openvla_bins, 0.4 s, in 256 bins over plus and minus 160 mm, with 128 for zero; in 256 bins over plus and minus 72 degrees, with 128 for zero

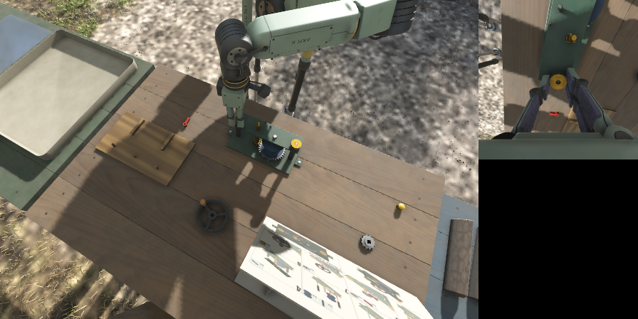R -5 -129 674, 2 41 91, -22 89 -40, 28. Base. Camera 1496, -2 -41 -91

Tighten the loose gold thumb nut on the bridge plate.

128 128 128 128 129 131 0 128 128 128
